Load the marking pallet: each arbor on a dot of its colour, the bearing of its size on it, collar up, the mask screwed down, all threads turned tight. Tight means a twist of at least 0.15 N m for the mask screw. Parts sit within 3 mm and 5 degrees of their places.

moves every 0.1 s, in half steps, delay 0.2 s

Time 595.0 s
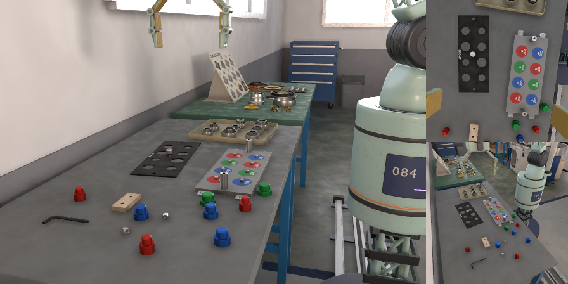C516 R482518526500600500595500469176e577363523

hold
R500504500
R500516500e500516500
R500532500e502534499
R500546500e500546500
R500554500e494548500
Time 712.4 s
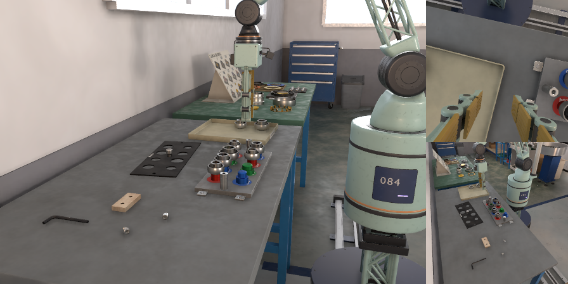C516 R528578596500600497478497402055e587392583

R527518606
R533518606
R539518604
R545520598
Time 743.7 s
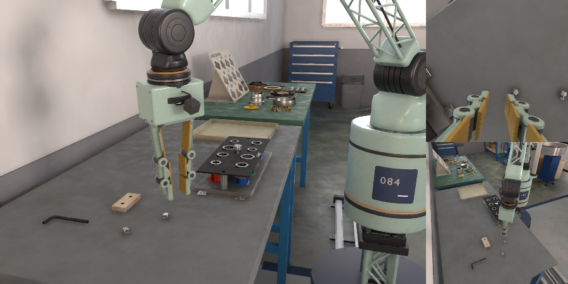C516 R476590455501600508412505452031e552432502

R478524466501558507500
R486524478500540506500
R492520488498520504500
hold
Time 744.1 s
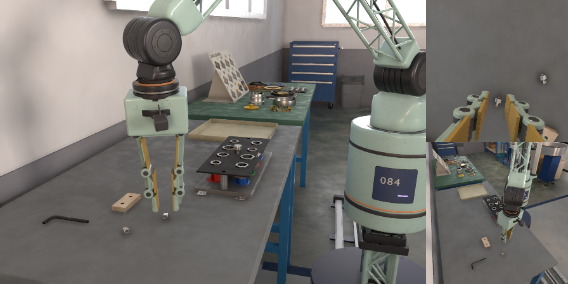C516 R471594447502600510400502498031e548440496

hold
hold
R501508502498502501500
R501516502500506500500
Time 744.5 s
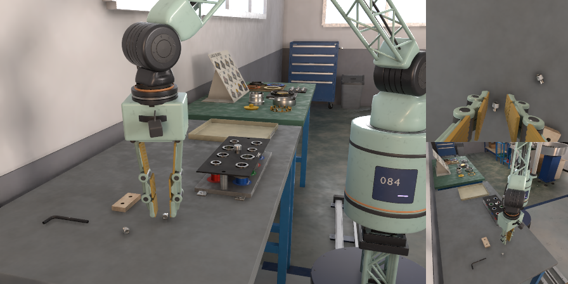C516 R470596446501600509400501503031e547442494

R500522500
R499520498
R500514500
R500510500
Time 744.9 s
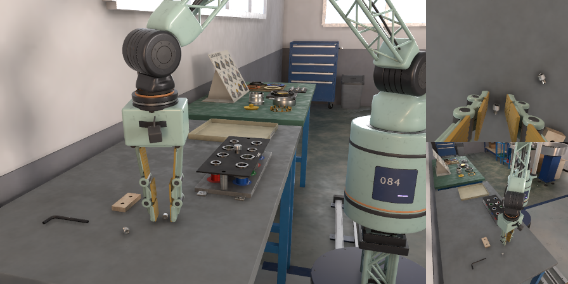C516 R470599446501600509400501506031e546443494

hold
hold
R500502500500500500469
hold
hold
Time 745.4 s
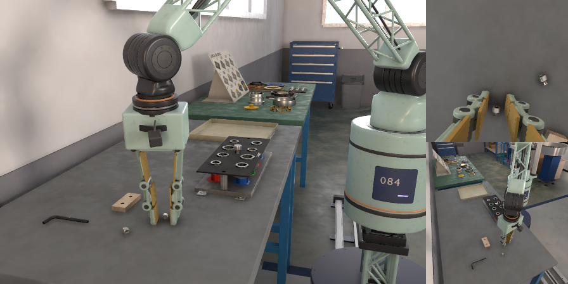C516 R470601446501600509400500506031e545444493

hold
hold
hold
R501496502
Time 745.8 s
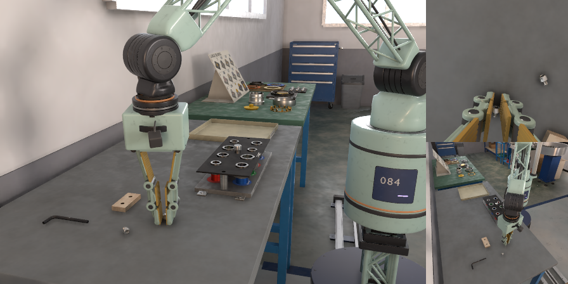C516 R470601446501600509400500506012e545444493

R503482503502492499500
R507468508504480499500
R515464514512458495500
R523470520518440490500
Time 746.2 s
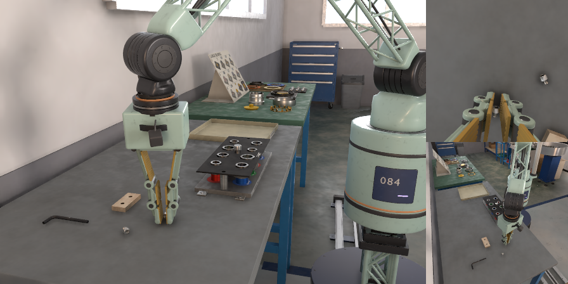C516 R471599447501600509400501502012e547442494

R525476526522428486500
R528480529525424483500
R528482529527424482500
R528484529529426478500
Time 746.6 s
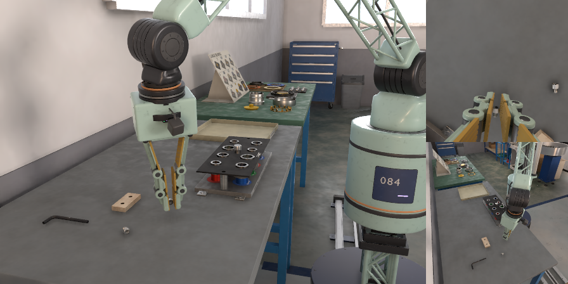C516 R475593450501598518406507466012e550441492

R528486529529428475500
R528488529530428474500
R528488529532428470500
R526488528534430468500
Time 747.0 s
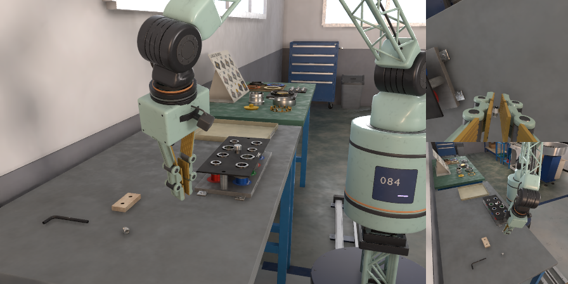C516 R480590456500594535439528426012e553441488

R526490528535434464500
R528490529537436463500
R526492528537438460500
R526492528539440456500
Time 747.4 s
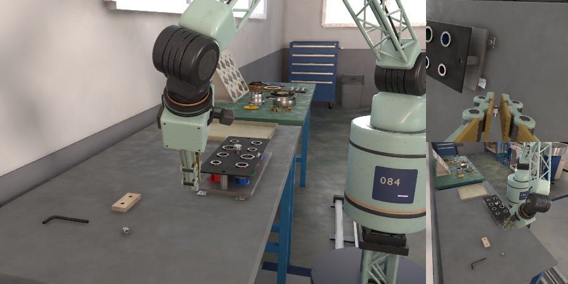C516 R486587462497584554490553416012e556444481

R526490528540442455500
R526492528542446454500
R526494528545450451500
R526494528545454448500
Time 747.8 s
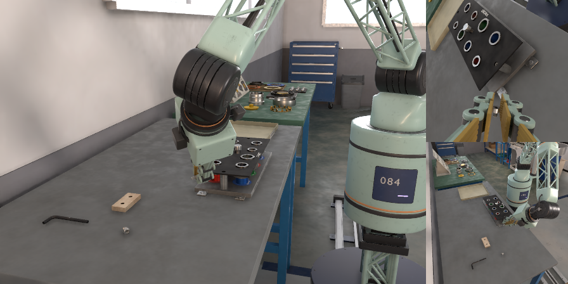C516 R491585468493570571542566438012e559449473

R525494526547456447500
R527494525548458445500
R527496525551464446500
R525496526552468444500
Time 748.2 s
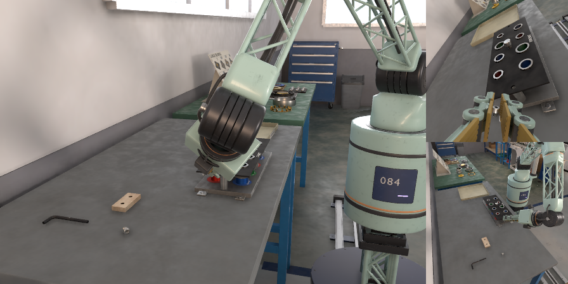C516 R497584474488551585580556478012e561457464

R524498524551472446500
R521500521545478451500
R518506518534486466500
R516510515520492480500
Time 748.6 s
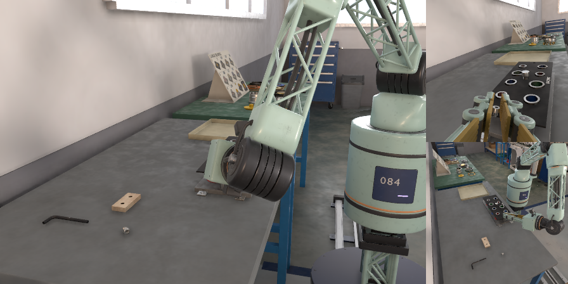C516 R503583479480523595597515517012e563470454

R509508511
R504502505503500497500
R500500500
hold
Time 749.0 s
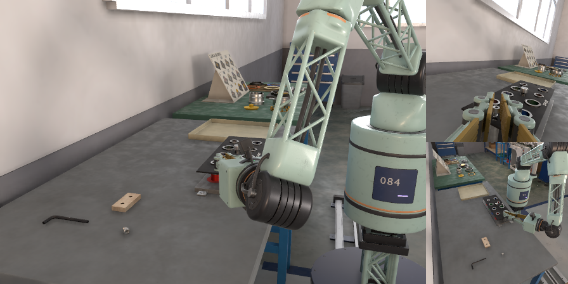C516 R505584482476513596597500524012e563474451

hold
R500502500
R500506500
R500508500
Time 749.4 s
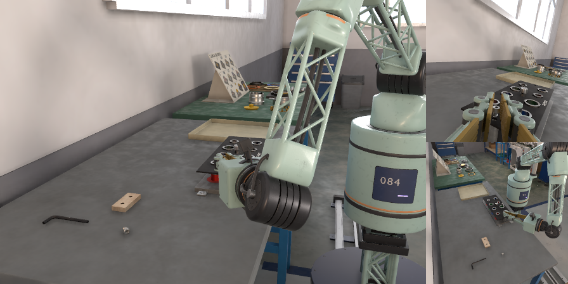C516 R505584482477513596597500523012e563474451

R500508500
R502506499
R502506499
R500506500
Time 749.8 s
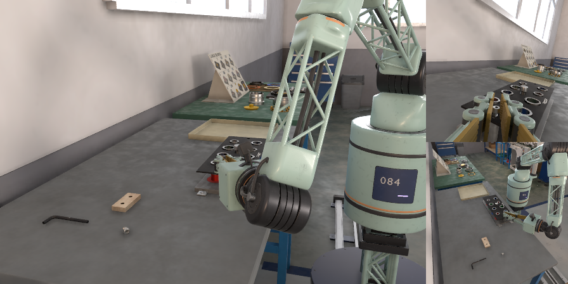C516 R505585482477513597597500523012e562475451

R498506501
hold
hold
R500500500497500500518
